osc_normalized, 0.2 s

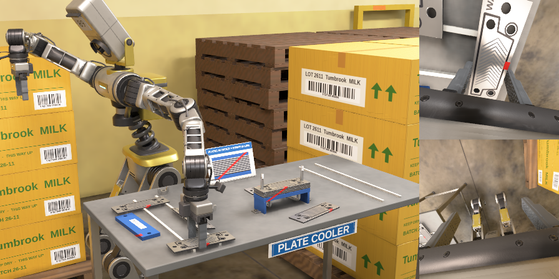R 397 -69 328, 0 0 -100, 0 -100 0, 110. L 110 774 20, 0 0 -100, 4 100 0, 57. Base. Camera 718 2009 658, -45 -86 -25, -88 47 -2

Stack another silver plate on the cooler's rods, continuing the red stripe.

[0.000, 0.000, 0.000, 0.000, 0.000, 0.000, -1.00, 0.001, 0.000, 0.030, 0.000, 0.000, 0.000, 0.29, 0.000, 0.000, 0.000]
